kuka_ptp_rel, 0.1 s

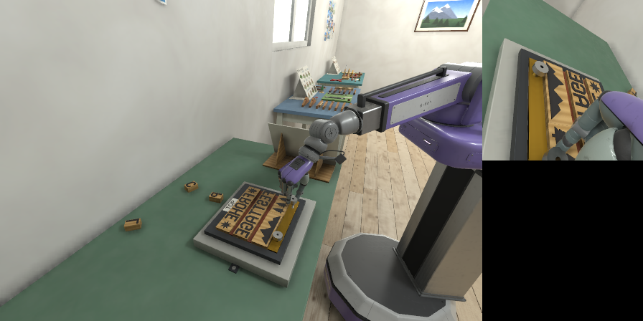R joints -25 78 48 12 -42 -20, 599 297 82, 0 0 -100, 78 62 0, 6, tips 15 28 122, 15 65 123, 7 33 76, -8 29 68, -17 30 61. Torso joints 713. Base. Camera 686 889 536, 11 -87 -48, -99 -12 -1

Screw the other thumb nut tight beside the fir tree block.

PTP_REL {A1 -0.03, A2 -0.24, A3 -0.6, A4 0.03, A5 0.24, A6 -0.04}
GRIP(0.0)
